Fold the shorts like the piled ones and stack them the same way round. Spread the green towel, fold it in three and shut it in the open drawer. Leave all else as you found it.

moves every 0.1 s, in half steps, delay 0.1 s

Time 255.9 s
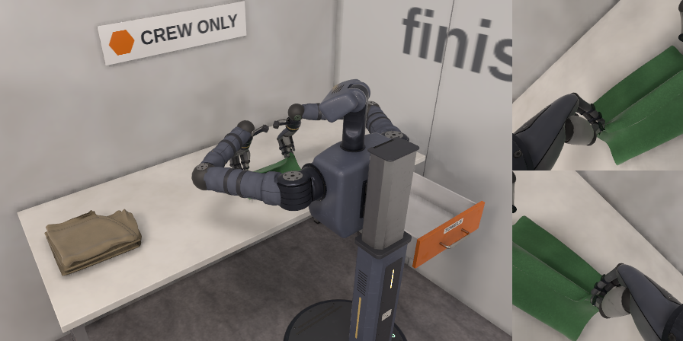C531 R523741692518595475445531577000t516543623i520558626m502555625r487549622l473551609e610691687 L476741659517595474553469421000t520451621i522444626m505445625r487450622l472448609e446697579

R488520518485500490500 L488520518485500490500
R488522518487500490500 L488522518485500490500
R488524520487500490500 L488524518485500490500
R488526518485500490500 L488526518487500492500
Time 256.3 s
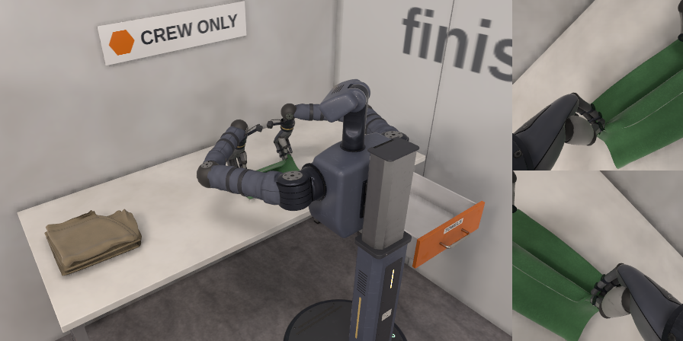C531 R520746695526590464448544573000t516543623i520558626m502555625r487549622l473551609e603694687 L474746663525590463550456425000t520451621i522444626m505445625r487450622l472448609e449699585

R488526518485500490500 L488526518487500492500
R488528518487500490500 L488528518485500490500
R490526515487500490500 L490528515485500490500
R495518509 L493518509
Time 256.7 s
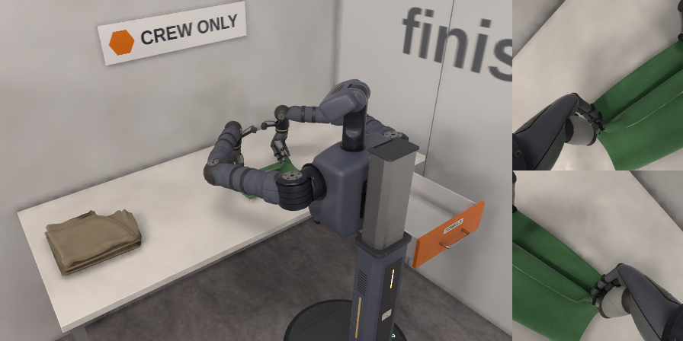C531 R518752699533583454452556567000t516543623i520558626m502555625r487549622l473551609e594696685 L472752666531582453546443431000t520451621i522444626m505445625r487450622l472448609e454701591

hold
hold
hold
hold
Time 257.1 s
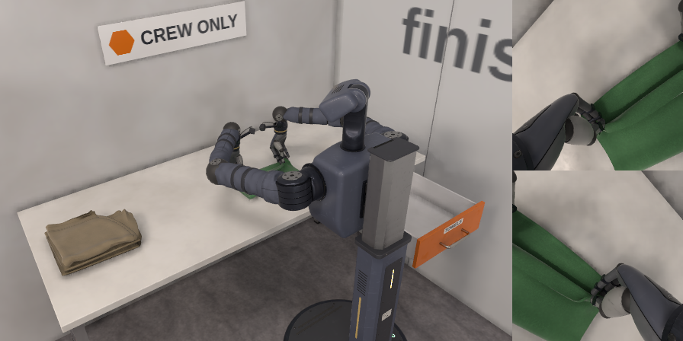C531 R518753699534581453452558566000t516543623i520558626m502555625r487549622l473551609e591698684 L471753667532581451545442432000t520451621i522444626m505445625r487450622l472448609e456702594

hold
R498500502500500498500 L500500502
L498498502
hold
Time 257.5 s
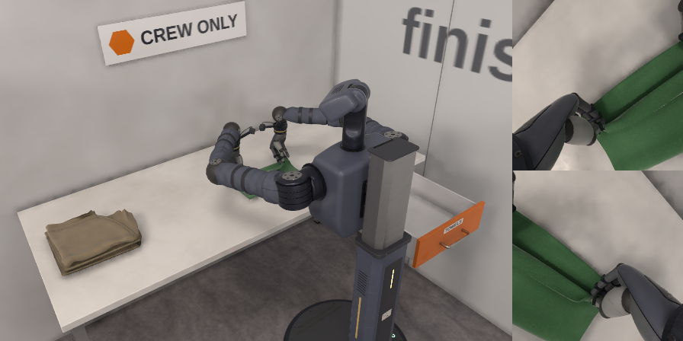C531 R518753700534581453453559566000t516543623i520558626m502555625r487549622l473551609e590698684 L471753667532581452545442432000t520451621i522444626m505445625r487450622l472448609e456702594

L500500500
hold
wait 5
R502498504500500502500 L498498498
R503496506 L496496498502500502500
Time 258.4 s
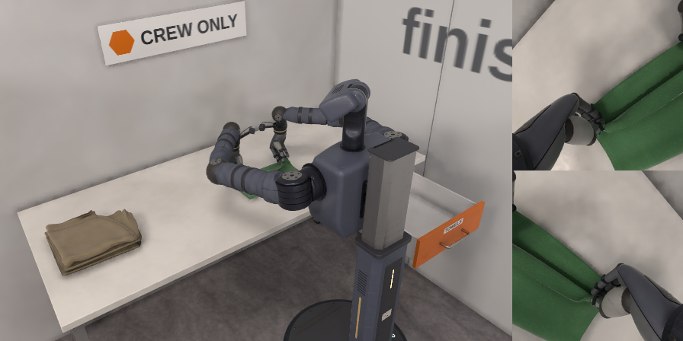C531 R518753700534581453453559566000t516543623i520558626m502555625r487549622l473551609e590697684 L471753667532581452545442432000t520451621i522444626m505445625r487450622l472448609e456702594

R505496505502500502500 L494496499
R504496503 L494496499502500502500
R504496503502500502500 L494496499502500502500
R504496503502500502500 L494496499502500502500
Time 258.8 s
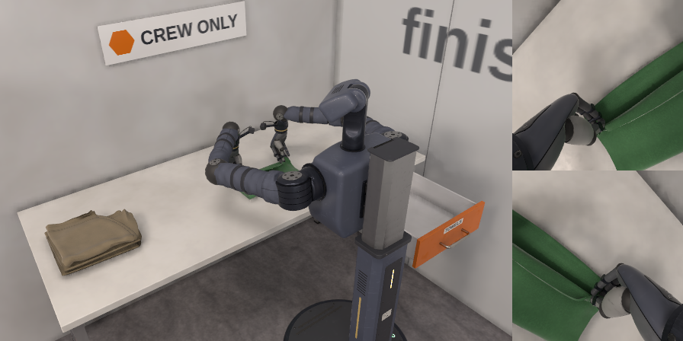C531 R518753701533582454452557567000t516543623i520558626m502555625r487549622l473551609e591697684 L470752667531583453545444431000t520451621i522444626m505445625r487450622l472448609e455701593

R502498504
hold
Rm502489495 L500500498
hold
hold
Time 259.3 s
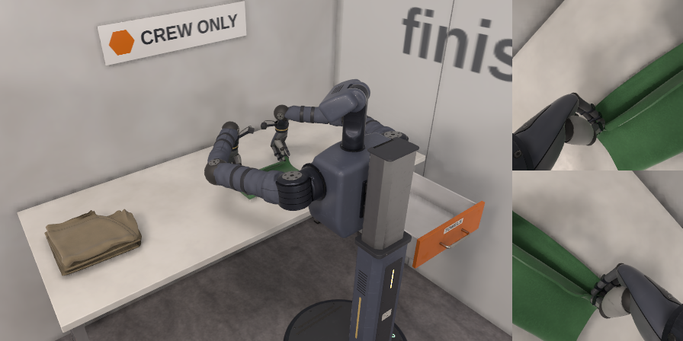C531 R519752701533583454452556567000t516543623i520558626m503554625r487549622l473551609e592697685 L469752667531583454546444431000t520451621i522444626m505445625r487450622l472448609e455701592

Rt505538476
R502500498r500499500
L502500498
hold
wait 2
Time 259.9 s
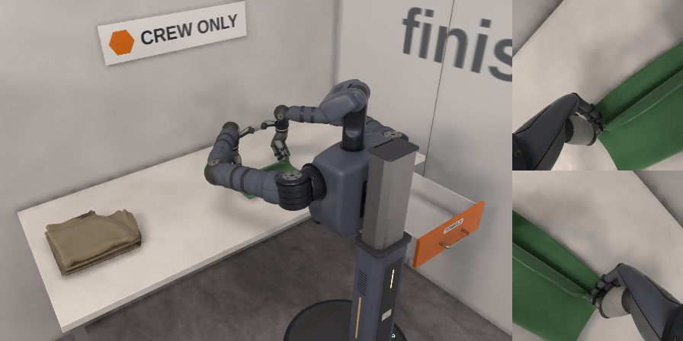C531 R519752701533583454452556567000t516543623i520558626m503554625r487548622l473551609e593697685 L470752667531583454546444431000t520451621i522444626m505445625r487450622l472448609e455701592

R502500502502500502500 L498500500502500502500
R502500504504500502500 L496500498
R502500504504500502500 L494500499502500502500
R503500506504500503500t505538477i499472487 L494500499504500503500t501470481
R501500506507500505500t503529485i499478491m502492496r500502500l499502500e514494502 L494500501509500505500t499479488i497519491m499510495r500499500l500499500
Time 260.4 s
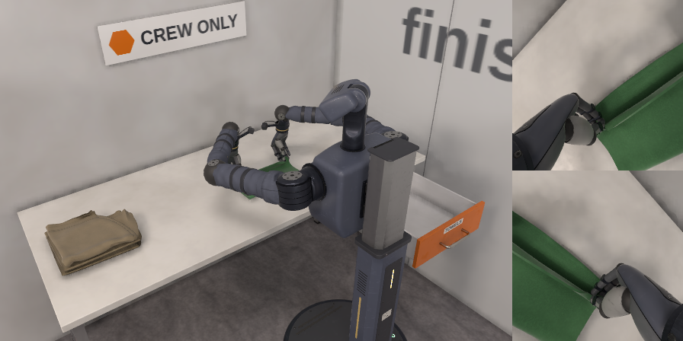C531 R519752702532584456451554568000t516543623i520558626m503554625r487548622l473551609e594697685 L469752667530584455546446430000t520451620i522444626m505445625r487450622l472448609e454701591

R499502506509500507500t500509496i500491496m501499499r500507500l499507500 L495502505511500507500t496498499i498507497m499502499r500494500l499494500
R497502506513500508500t498493501i498501499m501505500r500511500l500507500 L495502505513500508500t496514503i501498499m500495500r500489500l500491500
R497504508515500510500t496493501i497501499m500504500r500508500l500507500 L493504505513500510500t496516504r500492500l500493500
R493502507516500512500t497486501i498506499m500510501r500509500l500509500 L495502509516500512500t495522504i502494499m501490500r500492500l501493500
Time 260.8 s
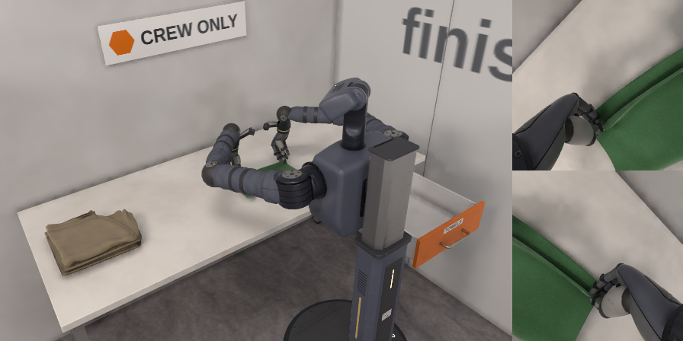C531 R518753703527588462449547572000t517542623i522558626m504555624r487555622l472556609e597697686 L468753668526589462549454426000t519452621i520442626m504445625r487445622l472443609e452701589

R493504507516500512500t499492501i500504500m500504501r500504500l500506500 L497502510515500510500t497512502i501495500m500495500r500496500l500495500
R491502507516500512500t500492500i500508500m500507500r500507500l500508500 L497502512517500510500t500508500i500493500m500494500r500493500l500492500
R489502507518500512500t500497500i500504500m500503500r500504500 L497502512518500512500t501502500i500496501
R487502508518500512500t500495500i500506500m500506500r500506500l500506500 L498502514520500512500t501503500i499495501m500495501r500494500l500494500e490500487
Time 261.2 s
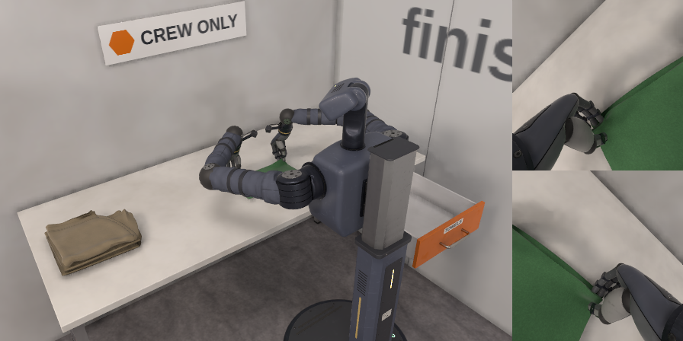C531 R516754705519594473445533577018t515530624i521563625m504563626r487563622l472565609e601697686 L466754671518594473552467421021t514472625i522437625m504436625r487436622l472435609e450702586

R487502508518500514500t500497500e510500503 L498502516520500512500t500503500i500496500m500496500l500496500
R487500510518500514500t500496500i500504500m500504500r500504500l500504500e512494503 L496500517518500512500t500503500i500497500r500497500l500496500
R485498512516500512500i500502500 L496500517515500510500l500498500
R485500512513500508500 L494500519513500508500
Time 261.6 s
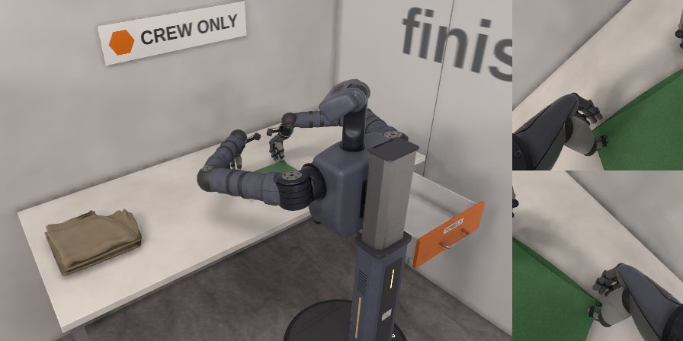C531 R513754708510599487442517580029t515525624i521569625m504569626r487569622l472571609e603697687 L465754675509599486554483418029t515475625i521431625m504431625r487431622l472428609e449702584

R485498512511500509500t500498500i500501500m500501500r500501500l500501500 L492498519513498508500t500502500i500498500m500499500r500499500l500499500
R484496516509500507500r500501500 L492496519511500507500
R486494518509500505500t500497500i500503500m500503500r500503500l500503500 L490494519509500505500t500503500i500497500m500497500r500497500l500497500
R486488518509500505500 L488488520507500505500
